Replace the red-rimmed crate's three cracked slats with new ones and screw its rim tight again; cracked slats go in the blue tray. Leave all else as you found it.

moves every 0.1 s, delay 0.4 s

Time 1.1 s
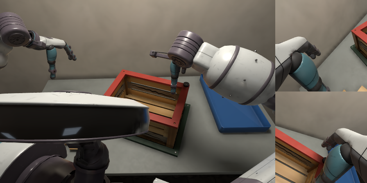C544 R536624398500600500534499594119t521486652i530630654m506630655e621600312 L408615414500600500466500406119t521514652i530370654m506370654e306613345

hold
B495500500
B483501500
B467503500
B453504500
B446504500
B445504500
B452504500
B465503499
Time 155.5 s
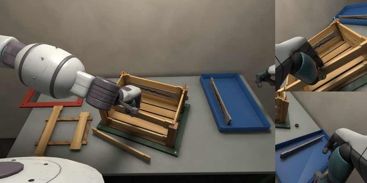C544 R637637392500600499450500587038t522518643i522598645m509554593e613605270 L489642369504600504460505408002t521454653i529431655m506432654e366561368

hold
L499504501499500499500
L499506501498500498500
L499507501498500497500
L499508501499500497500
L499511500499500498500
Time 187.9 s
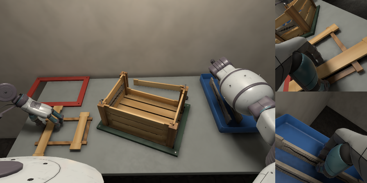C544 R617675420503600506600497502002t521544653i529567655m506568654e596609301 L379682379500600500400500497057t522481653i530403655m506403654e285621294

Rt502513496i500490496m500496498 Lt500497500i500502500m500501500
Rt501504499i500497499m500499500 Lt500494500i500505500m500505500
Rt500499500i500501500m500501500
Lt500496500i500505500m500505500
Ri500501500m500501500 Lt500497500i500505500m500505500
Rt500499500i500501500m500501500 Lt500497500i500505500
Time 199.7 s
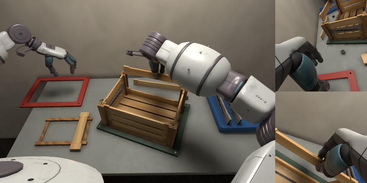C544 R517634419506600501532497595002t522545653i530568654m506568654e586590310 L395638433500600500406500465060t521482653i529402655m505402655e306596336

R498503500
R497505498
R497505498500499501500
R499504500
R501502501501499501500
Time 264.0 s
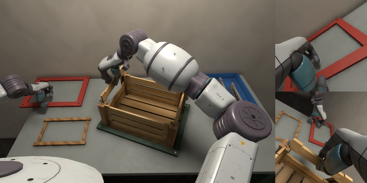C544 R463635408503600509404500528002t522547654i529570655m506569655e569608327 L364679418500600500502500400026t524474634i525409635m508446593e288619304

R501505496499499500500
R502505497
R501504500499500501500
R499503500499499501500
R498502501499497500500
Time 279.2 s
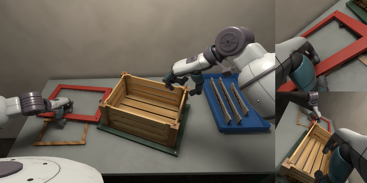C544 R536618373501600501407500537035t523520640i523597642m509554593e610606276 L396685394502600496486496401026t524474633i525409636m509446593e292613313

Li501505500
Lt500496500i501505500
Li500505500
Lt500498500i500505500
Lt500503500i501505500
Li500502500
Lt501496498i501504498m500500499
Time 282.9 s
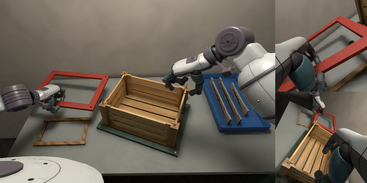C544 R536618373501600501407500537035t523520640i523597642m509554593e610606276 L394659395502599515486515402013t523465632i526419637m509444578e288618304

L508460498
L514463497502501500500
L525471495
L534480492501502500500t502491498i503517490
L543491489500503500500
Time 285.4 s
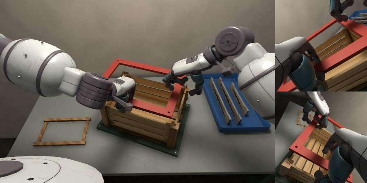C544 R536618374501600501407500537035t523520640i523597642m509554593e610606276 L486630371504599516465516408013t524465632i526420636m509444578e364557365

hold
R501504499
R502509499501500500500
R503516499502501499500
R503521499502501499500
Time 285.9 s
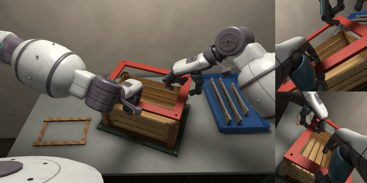C544 R536618374501600501407500537035t523520640i523597642m509554593e610606276 L490631369505599516464517408013t524465632i526420636m509444578e370556367

R502523499
R501522499
R500517500
R500512500e502502496
hold
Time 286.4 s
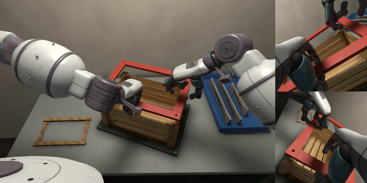C544 R537622373502600503407501537035t523520640i523597642m509554593e612609274 L491631369505599516464517408013t524465632i526420636m509444578e369557367

R500502499
hold
hold
Rt501502497i501498497
Rt502505493i502495493
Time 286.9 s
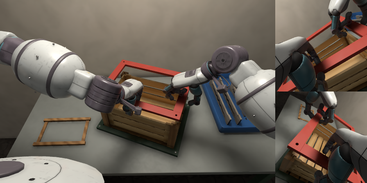C544 R537632373502600503407501538035t523520640i523597642m509554593e613612272 L491631369505599516464517408013t524465632i526420636m509444578e369557366

Rt501505494
Rt501504496i501496497
Rt500503499i500496500 Lt501491499i503517490
Ri500495500
Ri501495500
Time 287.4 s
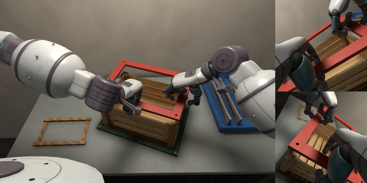C544 R537632373502600503407500537030t524523636i524593637m509554593e613612272 L491631369505599516464517408013t524465632i526420636m509444578e369557366

Rt500502500i501495500
Rt500505500i501495500
Ri500495500
Rt500504500i500495500
Rt500498500i500495500
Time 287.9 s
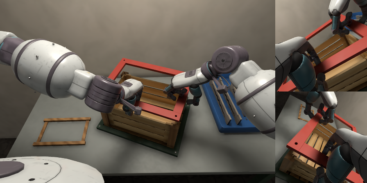C544 R537632373502600503407500537023t524527633i525587635m509554593e613612271 L491631369505599516464517408014t524467634i526421636m509444578e369557366

Rt500501499i500498499
Rt501507497i501494497m500500497
Rt501513496i502490495m500499496
Rt501513496i502488495
Rt501513496i502486495m500500496
R499500500m500500496
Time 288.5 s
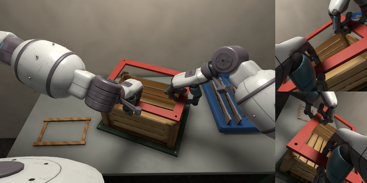C544 R537632373502600503407500537017t524529634i526580636m509554593e613612272 L491631369505599516464517408014t524467634i526421635m509444578e369557366

Rt501513495m500500496
Ri503486494m500500496
hold
Rm500500496 Lt501488497
R500504501 L501502500500500500500
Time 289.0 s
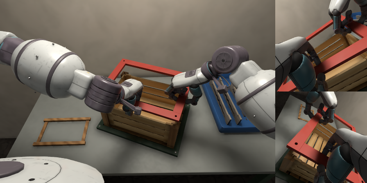C544 R537632373502600503407500538013t524533633i526579635m509554586e613612271 L490631369505599516464517408014t524467634i526421635m509444578e369557366

R500508501499499500500 L502506500499499500500
R501512502497499501500i502486493m500501498 L502510501498499501500
R501514503497499501500 L502511501497499501500
R501515503497498501500 L502511501498499501500
R500514502 L502511500498499500500
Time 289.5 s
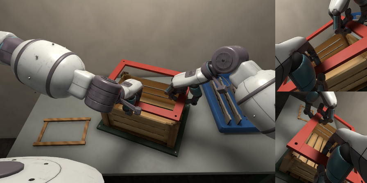C544 R537632373502600503407500538013t525533633i527579636m509554581e613612272 L490632369505599516464516408014t524467634i526421635m509444578e369557367

R500512501498499500500 L501510500
R500510500499500500500 L500509500
R499508500 L500508500
R499506500 L500506499
R500503500 L500503499501500500500
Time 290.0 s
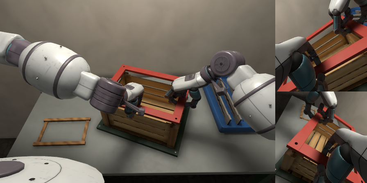C544 R538638374500600499407500535013t525533633i527579635m509555579e612616273 L491637369503599512466512407014t524467634i526421635m509444578e372559368

L500500500
hold
hold
hold
hold
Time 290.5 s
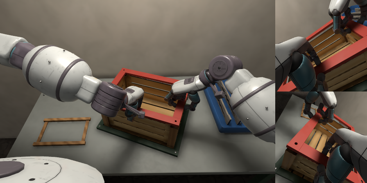C544 R538643374499600498406500535013t525533633i527579635m509555579e612618273 L491641369503599510466511406014t524467634i526421635m509444578e373560369

hold
R499500499
hold
Lt502488496i503515491
R500500500
hold
R500501500 L501501500e502505503
R500504500 L501504500501500500500e503506504
R500507501501499500500 L501506500e504502502
R500509500 L501507500e504503502
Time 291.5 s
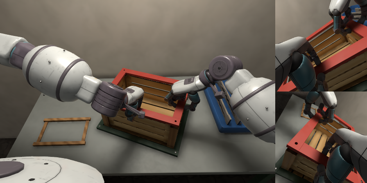C544 R538643374500600498407500535013t525533633i527579635m509555579e612618273 L491641369503599510466511406014t524467634i526421635m509444578e373560369

R500507500 L501506500e503503502
R499505500 L500505500501500500500
R499503500 L500503500
hold
hold
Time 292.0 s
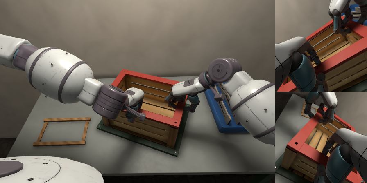C544 R538646374499600499406500535013t525533633i527579635m509555579e612619272 L492644369503599511466511406014t524467634i526421635m509444578e374562371

R500501500t501509496i502489495m500501500 L500501500t501491497i502511494
Rt500503499i500496499 Lt501497499i501504498
Rt500499500i500499500m500499500 Lt500501500i500500501
Ri499500500m500499500 L501501500i500500499
R499502500t500499500i500500499 Lt500502500i500500499
R500501500t500499500i500501500 L500500500i500500499
R500495500t500497500i500503500 L500494500t500503500i500498500
R500488500t500493500i500509500m500500504 L500487500t500507500i499492500m500501504
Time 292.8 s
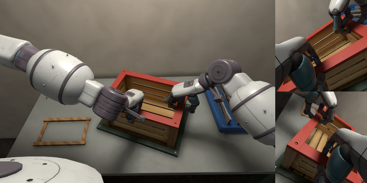C544 R538647375499600499406500535014t525533634i526580636m509556579e612619272 L491645369503599511466511407015t524467634i526420635m509444578e374563371

R500478500t500491501i499510499m500500507e500489502 L500477501t500508500i499490500m500502509
R501472501t500496499i499506499m500501509e499486504 L498472502t500504500i499494500m500502509
R502473507500501500500t500501499m500500508e497487508 L493474506499502500500t500499500m500501509
R505480515500502500500i500499500m500500507 L486480513499504501500m500500506
R510490526500504500500i500499500 L476490523498506501500e459512490
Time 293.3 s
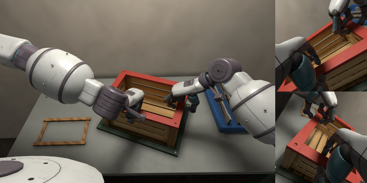C544 R538646375499600499406500535018t525530634i526583636m509555579e612619273 L492644369503599512466512407019t524470634i526418635m509444578e374561370

R515495537500505500500 L469496531498508500500e449521488
R517499545500506499500 L463500536498510500500m500500501e443527485
R518500548500506499500 L460500538498511500500t500499500e445527481
R519501549501507499500 L459500539498511501500e449527480
R521501549501507499500 L459500539498510501500e455526480
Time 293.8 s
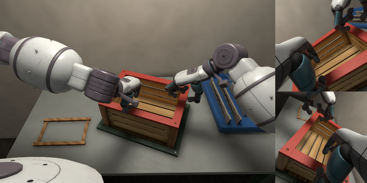C544 R540634378499600499407500536026t525526633i525590635m509554591e610613277 L488632373502599511463511408026t524475634i525410635m509446591e362560366

R521502549501507499500 L460502539498510501500e461524481
R520505548501506499500 L460506538498511500500e467524482
R518513546502506499500 L462514537498510500500e473523485
R516522541502506499500 L464522535499509501500e479523489
R513533532501505499500 L469531530499508501500
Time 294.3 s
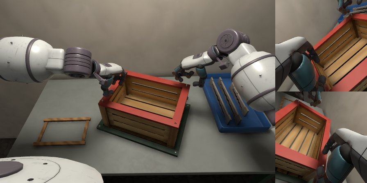C544 R550633402499600499412500547025t525526633i525590635m509554592e602611292 L468632393502600506446506416025t524474634i525410635m509446593e335573357

R510541523501503499500 L474539525499507501500
R506549513 L479546520499506501500
R503552506501501499500e500522498 L482549516499505500500
R501553501e502523496 L485551513500504500500e497521500
R501551500e502522494 L486550513500503500500e498520503
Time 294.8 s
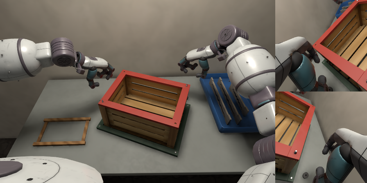C544 R560641426499600499417500556025t525526633i525590635m509554592e592612306 L448641413501600502431502428025t524474634i525410635m509446593e322585351

R500547499 L489547510500503500500e500515503
R500540500 L493541507500502500500e502511504
R500530499 L497531502e501510503
R500519499 L499520500
R500508500 L500509500
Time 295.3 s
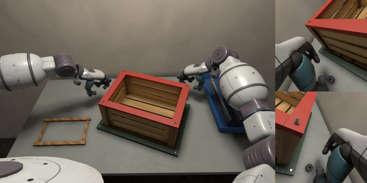C544 R562668429500600500418500558025t525526633i525590635m509554592e590624307 L439666422500600500425500434025t524474634i525410635m509446593e320595351

hold
R500500500
hold
L500500499
R497503499 L501503498
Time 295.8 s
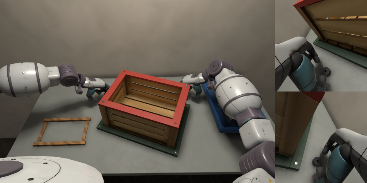C544 R562681429500600500418500558025t525526633i525590635m509554592e590630306 L437680424500600500423500436025t524474634i525410635m509446593e320599352

R495507499 L502508497
R495513499 L503513497
R497516499 L502516498
R499515499 L501514499
R500510500 L500511500
R500505500 L500506500
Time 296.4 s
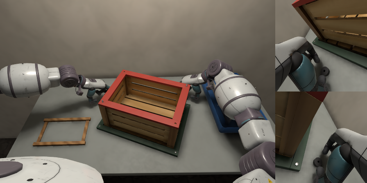C544 R562682429500600500418500558025t525526633i525590635m509554592e590631306 L437681424500600500423500436025t524474634i525410635m509446593e321599353

R500504500
Lt500500499
Ri499500501
Rt500502500 Lt500498500i500502500
Rt499505500i500496501 Lt500495500i501505500
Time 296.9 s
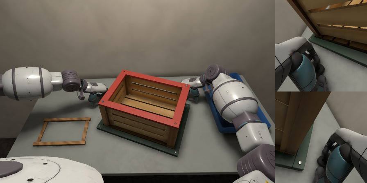C544 R561688429500600500418500558025t525526633i525589634m509554592e589634306 L438688423500600500423500436025t524474634i525410635m509446593e322601354

hold
Rt500504500 Li500505500
Ri500496501 Lt500498500i500505500
Rt500502500i500496501 Li500505500
Rt500502500 Lt500498500i501505500
Rt500503500i500496501 Lt500497500i501505500
Rt500503500i500496501 Lt500496500i501505500
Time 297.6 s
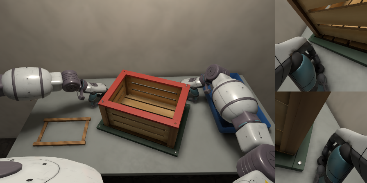C544 R560688429500600500418499558019t524531633i525586634m509554592e589634306 L438688423500600500423500436018t524469633i526415635m509446593e322601354

Rt500503500i500496501 Lt500500499i500501500
Rt500499500i500501501 Lt500498498i500502498m500500498
Rt500501499i500499499m500500499 Lt501495497i501505497m500501496
Rt501504498i501496498m500499496 Lt501494498
Rt501506498i501495498 Lt501494499i501507498m500500496
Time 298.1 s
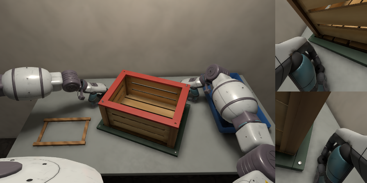C544 R560688429500600500418499558012t524534633i526580635m509554592e589634306 L438688423500600500423500436012t524466634i527422635m509446593e322601354

Rm500500496 Lm500500496
R500501499t500506498i500494499m500500496 L500499500m500500496
Rm500500496 Lt500494498m500500496
R500500500i501494499m500500496 L500498500
R500499500 L500498500m500500496
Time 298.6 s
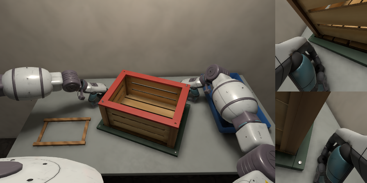C544 R560688429500600500418500558010t524535632i526579634m509554589e589634306 L438688423500600500423500436010t525465633i527422635m509447588e322601354

R500496500m500500496 L500494501
R500492500 L500490500
R500488500 L500485500m500499498
R500485500t501505499m500501498 L500480500
R500481500 L500473500e498496497
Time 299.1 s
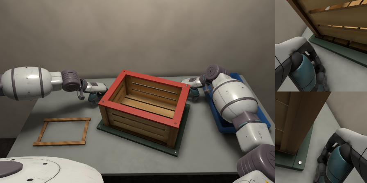C544 R560688429500600500418500558010t524536632i526578635m509554584e589634306 L438687423500600500423500436010t524465633i526422635m509446583e321601354

R500476500 L500466500m500498499
R500468500e502483503 L500456500
R501461500e502479503 L500448500
R501455500e502476502 L501445499
R500455500e500477504 L502446496499499501500
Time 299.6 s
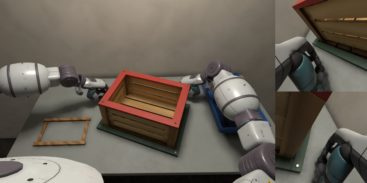C544 R560682429500600500418500558010t524536633i526578635m509555580e590631306 L438678423500600500423500436010t524465633i526422635m509446579e320598352

R499454499e500477504 L505451489499498501500
R499454497499499500500 L507456480500496500500
R498456491500498500500 L510467468500494500500
R495460486500498500500 L513475459500492500500
R493469478500497500500 L516486452499491501500e498492496
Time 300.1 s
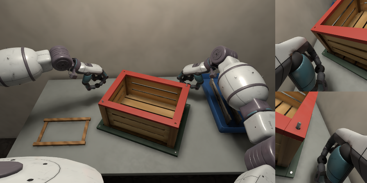C544 R561662429500600500418500558010t524536633i526578635m509555579e591621307 L438653422500600500424500435011t524465633i526422635m509444578e319591349

R492477473499496500500 L517493450499490501500
R491487471499496500500e516495480 L517499452499490500500
R491494471500496501500e516498481 L515500457500492500500
R493498477 L510501469500494500500
R495500486499498501500 L506500481499496501500
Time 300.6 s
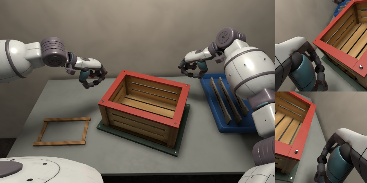C544 R559642425500600500417500556010t524536633i526578635m509555579e593613304 L442637407500600500431501428011t524465633i526422635m509444578e317585346

R497501494 L503501492
L501501498499500500500
hold
hold
R498500497 L504501499
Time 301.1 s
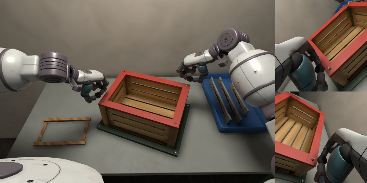C544 R554636410500600500414500550010t524536633i526578635m509555579e600612295 L449636385500600501443500418011t524465633i526422635m509444578e319581346

R495501494 L508503498
R494503493501500500500 L510505498
R495503494 L508505498
R496503496 L505504499
R498503498 L502503500
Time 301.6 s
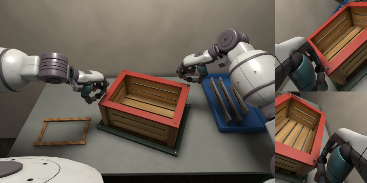C544 R554637410500600500413500550010t524536633i526578635m509555579e600612295 L449636385500600500443500418011t524465633i526422635m509444578e320580347

R499504500 L500503500
R500504500 L500504500
R500504500 L500504500
R500503500 L500503500
R500503500 L500502500
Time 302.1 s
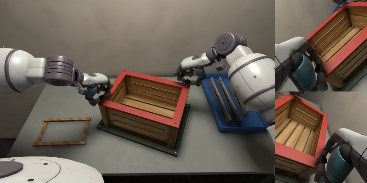C544 R551638407500600501413500550010t524536633i526578635m509555579e602614293 L453638384500600500443500418011t524465633i526422635m509444578e323579349

R500503500 L500502500
L500502500
hold
hold
hold
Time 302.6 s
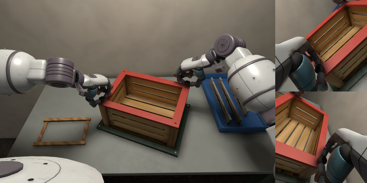C544 R551640407500600500413500550010t524536633i526578635m509555579e602615293 L453640384500600500443500418011t524465633i526422635m509444578e323580349

R500501500 L500501500
R500502500 L500502500
R500503500 L500503500
R500502500500502500500 L500502500500502500500
R501501500500512500500e507496490 L500501500500512500500e493510497
